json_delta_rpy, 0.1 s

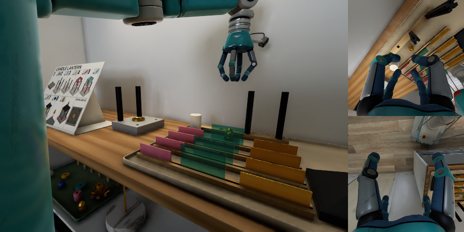R 354 -246 1051, 0 0 -100, 50 86 0, 126, tips 0 -73 123, 72 0 123, 0 72 123, -72 0 123. L 595 342 999, 0 0 -100, 30 -95 0, 35, tips 0 25 123, 25 0 123, 0 -24 123, -24 0 123. Base. Head 51 12. Camera 137 73 984, 61 76 -21, 78 -63 0

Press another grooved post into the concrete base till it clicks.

{"left": {"position": {"x": 7.9, "y": -11.4, "z": -4.9}}}
